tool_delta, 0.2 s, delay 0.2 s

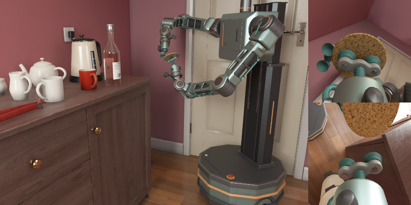R 66 197 1801, -5 82 -57, -55 -50 -67, 40. L 106 185 1710, -23 -84 49, 74 -48 -47, 0. Camera 1133, 0 27 96, 100 1 0

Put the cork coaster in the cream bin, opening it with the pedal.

R434434513518481489500 L496507506493510499500
